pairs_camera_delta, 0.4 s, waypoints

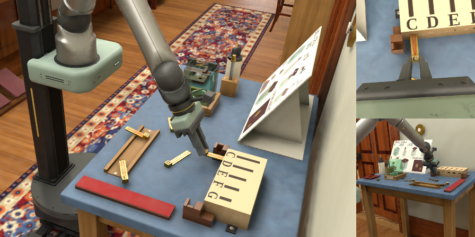R 66 82 1075, 41 85 33, -36 49 -80, 15. Camera 1493, 7 -84 -54

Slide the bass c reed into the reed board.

position x=+45 y=+12 z=-13 rotation rx=-0.2 ry=+0.1 rz=+0.0 grip=-15
